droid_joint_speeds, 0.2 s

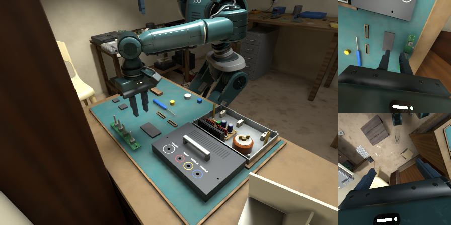R joints 139 52 -109 113 -55 97 -121, 357 -215 307, 0 0 -100, 0 100 0, 110. L joints 104 67 -108 68 -83 87 114, 487 524 119, 0 -1 -100, 91 41 0, 27. Torso joints 357. Base. Camera 501 1058 477, -16 -80 -58, -97 24 -6

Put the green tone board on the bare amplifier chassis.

[0.00, 0.00, 0.00, 0.00, 0.00, 0.00, 0.00, 0.00, -0.27, -0.77, 0.10, -1.08, 0.18, -0.03, -0.31, 0.76, 0.000, 0.000, 0.000, 0.00]
